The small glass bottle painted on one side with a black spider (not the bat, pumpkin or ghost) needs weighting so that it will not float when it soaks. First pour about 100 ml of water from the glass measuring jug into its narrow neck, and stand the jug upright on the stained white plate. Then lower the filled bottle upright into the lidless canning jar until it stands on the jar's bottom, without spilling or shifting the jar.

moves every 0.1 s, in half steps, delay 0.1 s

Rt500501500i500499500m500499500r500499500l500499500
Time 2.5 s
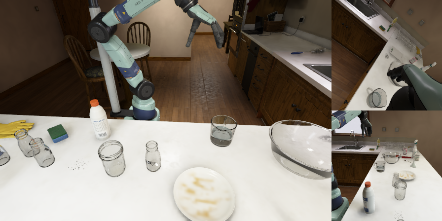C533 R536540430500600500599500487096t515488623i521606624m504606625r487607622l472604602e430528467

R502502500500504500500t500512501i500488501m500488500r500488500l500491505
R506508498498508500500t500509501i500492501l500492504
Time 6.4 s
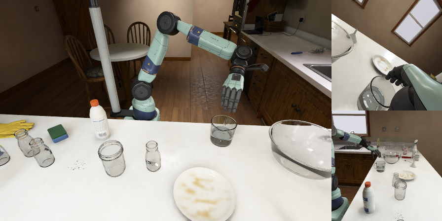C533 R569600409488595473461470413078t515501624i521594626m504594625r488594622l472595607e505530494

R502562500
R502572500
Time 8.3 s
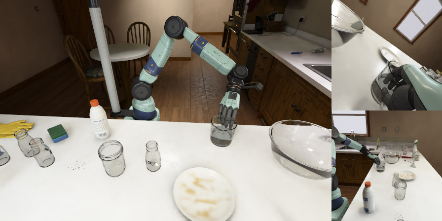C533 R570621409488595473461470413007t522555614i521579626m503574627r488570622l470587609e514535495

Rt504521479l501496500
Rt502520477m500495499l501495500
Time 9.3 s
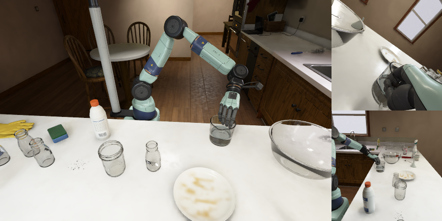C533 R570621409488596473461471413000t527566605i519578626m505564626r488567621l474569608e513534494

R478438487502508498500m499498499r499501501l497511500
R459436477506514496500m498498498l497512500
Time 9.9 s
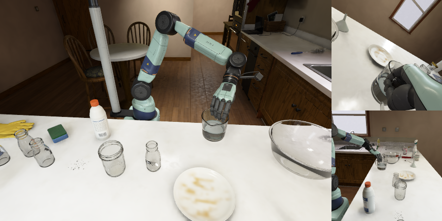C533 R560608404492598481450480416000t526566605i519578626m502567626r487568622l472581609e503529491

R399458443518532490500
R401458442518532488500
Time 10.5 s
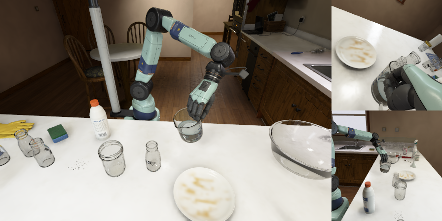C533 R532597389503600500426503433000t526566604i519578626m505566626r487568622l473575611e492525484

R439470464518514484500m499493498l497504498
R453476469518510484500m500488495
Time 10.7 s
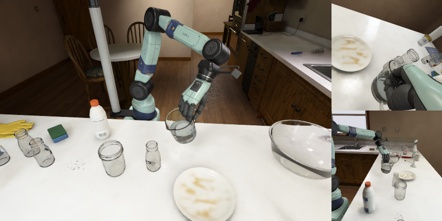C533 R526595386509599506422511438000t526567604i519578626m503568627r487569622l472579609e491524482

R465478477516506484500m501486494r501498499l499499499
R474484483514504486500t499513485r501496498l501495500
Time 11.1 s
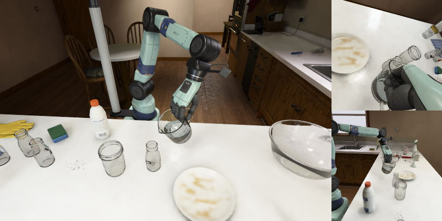C533 R520592382520597515422525443000t526567603i519578626m503567627r488568621l472577608e488524479

hold
hold
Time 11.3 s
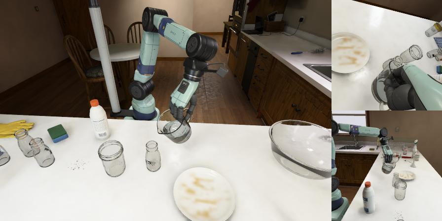C533 R519591382523596517423529443000t526567603i519578626m503567626r488568621l472576608e488524478

R500496498
hold
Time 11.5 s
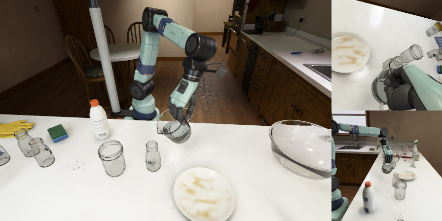C533 R519591382524596518423530443000t526567603i519578626m503567626r488568621l472576608e488524478

hold
hold
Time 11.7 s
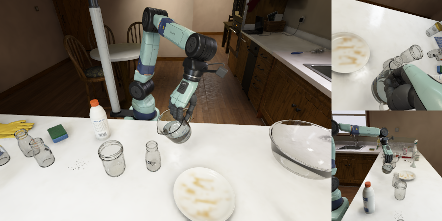C533 R519591381524596518423529443000t526567603i519578626m503567626r488568621l472576608e488524478

hold
hold
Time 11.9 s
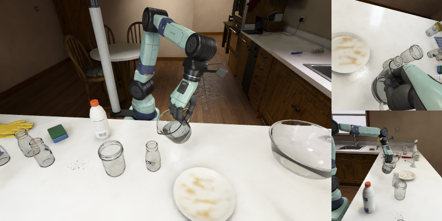C533 R519591381524596518423529444000t526567603i519578626m503567626r488568621l472576608e488524478

hold
hold
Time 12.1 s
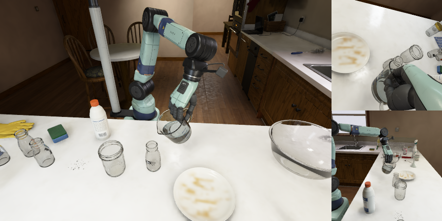C533 R519591381524596518423529444000t526567603i519578626m503567626r488568621l472576608e488524478

hold
hold
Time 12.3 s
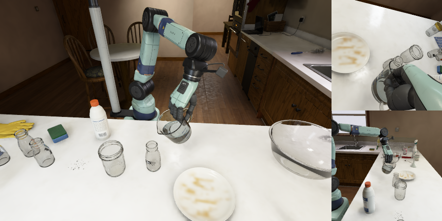C533 R519591381524596517423529444000t526567603i519578626m503567626r488568621l472576608e488524478

hold
R490496494506500496500
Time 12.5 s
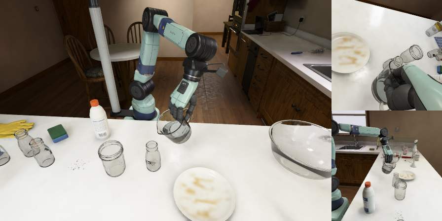C533 R519591381524596517423529444000t526567603i519578626m503567626r488568621l472576608e488524478

R482494486510500490500
R471494479514500486500
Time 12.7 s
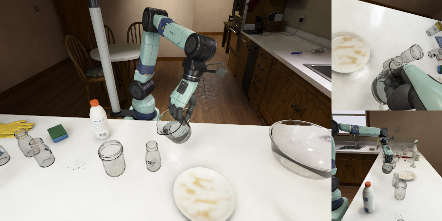C533 R519591381524595518423530444000t526567603i519578626m503567626r488568621l472576608e488524477

R469494477514498484500
R469496477516498484500
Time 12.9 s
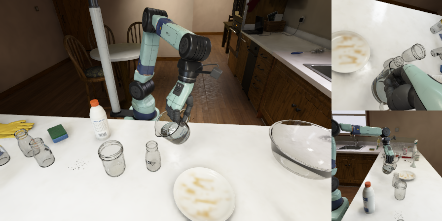C533 R517591379530593523425538445000t526567603i519578626m503567626r488568621l472576608e488524476

R474492481516498484500
R480488485516500484500
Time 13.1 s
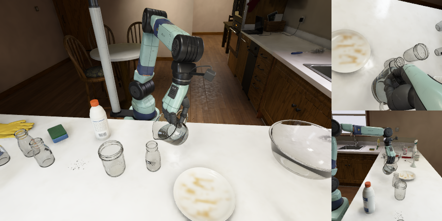C533 R514591378535590527428544447000t526567603i519578626m503567626r488568621l472576608e487524473

R484484488514500484500
R488480490512500484500
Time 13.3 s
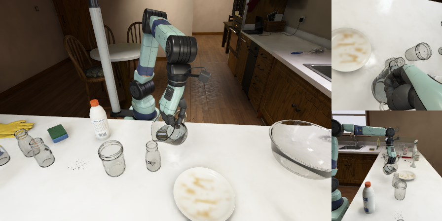C533 R513590377540586531431551449000t526567603i519578626m503567627r488568621l472576608e487525471

R488480490512500484500
R488482490512500486500
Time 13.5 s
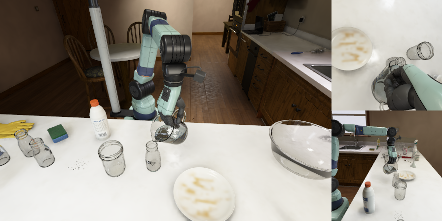C533 R512589376543584534433555450000t526567603i519578626m503567626r488568621l472576608e487525469

R488484490512500486500
R488486492512500488500
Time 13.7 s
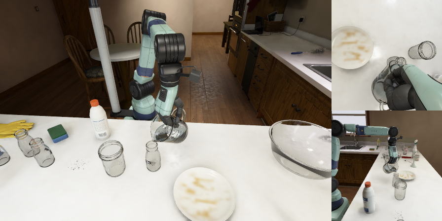C533 R511587375548580536436560452000t526567603i519578626m503567627r488568621l472576608e486526467

R488486492512500488500
R490488492510500490500
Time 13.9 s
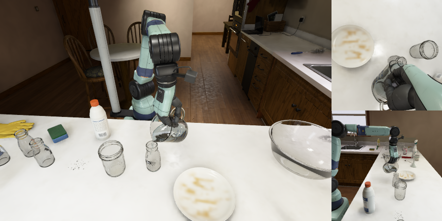C533 R510586375552576540439565455000t526567603i519578626m503567627r488568621l472576608e486526465

R490488492510500490500
R492490494508500492500
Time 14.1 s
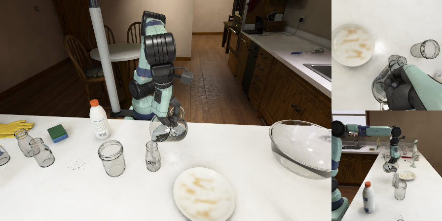C533 R509585374555573542442569457000t526567603i519578626m503567627r488568621l472576608e486527463

R492492494508500494500
R496492496504500496500
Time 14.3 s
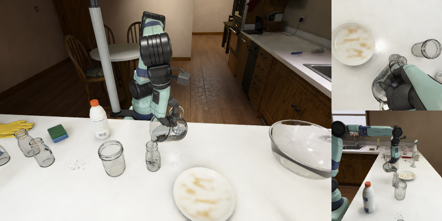C533 R509584374557570543444571458000t526567603i519578626m503567627r488568621l472576608e486527461

hold
R498496500502500498500
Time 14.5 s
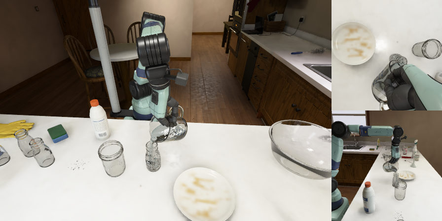C533 R509584373557569544445572459000t526567603i519578626m503567627r488568621l472576608e486528460

R498496498
hold
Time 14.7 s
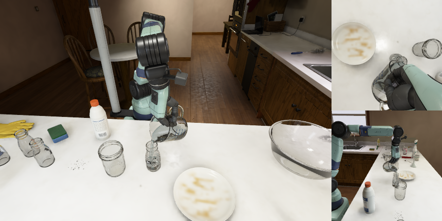C533 R508584373558568544445573459000t526567603i519578626m503567627r488568621l472576608e486528460

R498496498502500500500
hold
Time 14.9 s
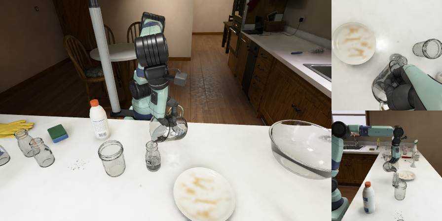C533 R508584373558568545446574459000t526567603i519578626m503567627r488568621l472576608e486528460

hold
R498496500502500500500
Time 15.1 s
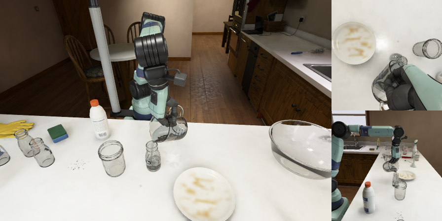C533 R508584373559567545446574460000t526567603i519578626m503567627r488568621l472576608e486528459

R496496498
hold
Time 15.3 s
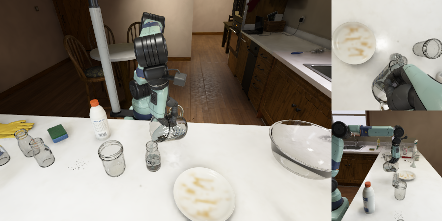C533 R508583373559567545446574460000t526567603i519578626m503567627r488568621l472576608e486528459

R498496498502500500500
hold
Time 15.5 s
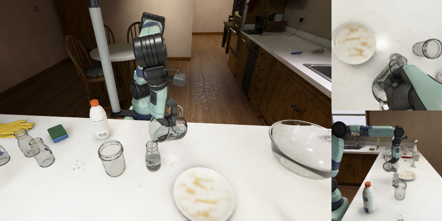C533 R508583373559567545446574460000t526567603i519578626m503567627r488568621l472576608e486528459

hold
R502500502498500504500
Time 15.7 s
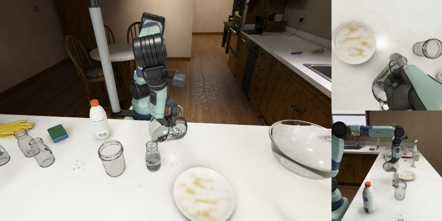C533 R508583373559566546446575461000t526567603i519578626m503567627r488568621l472576608e486528459

R506504506492500510500
R512510512486500518500
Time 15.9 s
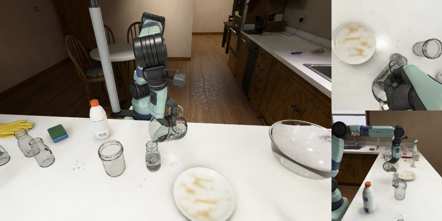C533 R508584373559567545446574460000t526567603i519578626m503567627r488568621l472576608e486528459

R518516516483500524500
R522520517479500529500
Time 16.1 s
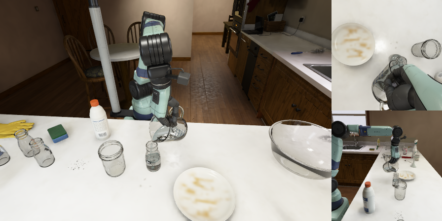C533 R509585374555572542442569457000t526567603i519578626m503567627r488568621l472575608e486527461

R524522517477500533500
R522522515475500533500
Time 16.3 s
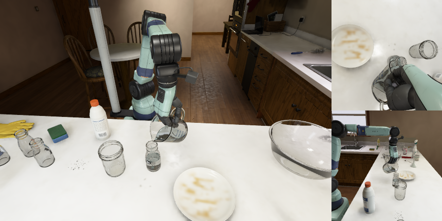C533 R510587375550577539438564454000t526567603i519578626m503567627r488568621l472575608e486526465

R518520514477500531500
R514518512481500526500
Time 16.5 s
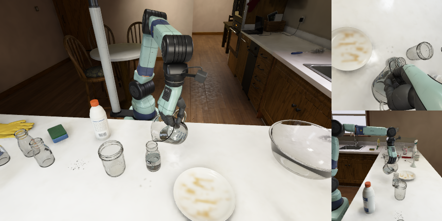C533 R513590376540586531431551449000t526567603i519578626m503567626r488568621l472575608e487525469

R512514510485500522500
R508508506490500516500
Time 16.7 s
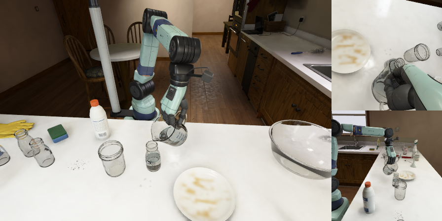C533 R514592377534590526427543446000t526567603i519578626m503567626r488568621l472575608e487525472

hold
R500498500498500504500
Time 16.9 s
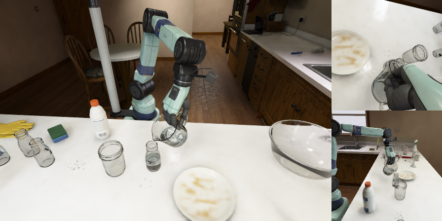C533 R514593378530592524426538445000t526567603i519578626m503567626r488568621l472575608e488525474

hold
hold
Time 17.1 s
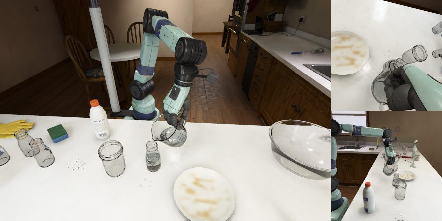C533 R514593378530593523426538445000t526567603i519578626m503567626r488568621l472575608e488525474

R498496500
hold
